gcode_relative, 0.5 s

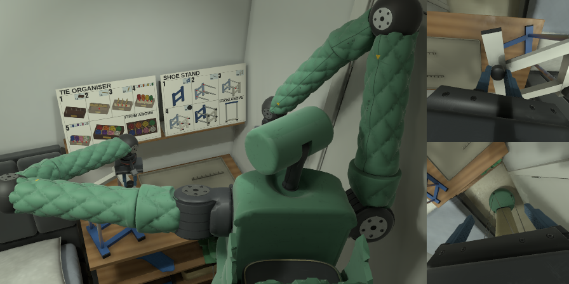R 444 -15 580, 0 0 -100, 0 -100 0, 110. L 560 507 304, -1 0 -100, -17 98 0, 29. Base. Camera -689 285 1579, 77 -7 -64, -4 -100 7

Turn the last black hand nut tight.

T2 G91 G1 X-0.3 Y0.0 Z0.0 A0.0 B-0.1 C-17.4 S39.8
